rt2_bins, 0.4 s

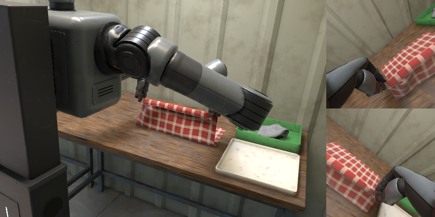R 564 -252 144, -1 0 -100, 100 8 -1, 0, tips 16 36 124, 24 51 125, 6 51 125, -13 48 121. L 539 76 142, -2 0 -100, -100 -6 2, 0, tips 15 -39 124, 24 -51 125, 6 -44 123, -13 -48 121. Base. Camera -494 -617 587, 81 45 -37, 51 -86 6

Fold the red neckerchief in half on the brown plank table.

0 141 129 133 128 128 128 255 128 128 128 128 128 128 128 128 128 128 128 128 141 129 133 128 128 128 255 128 128 128 128 128 128 128 128 128 128 128 128 128 128 128
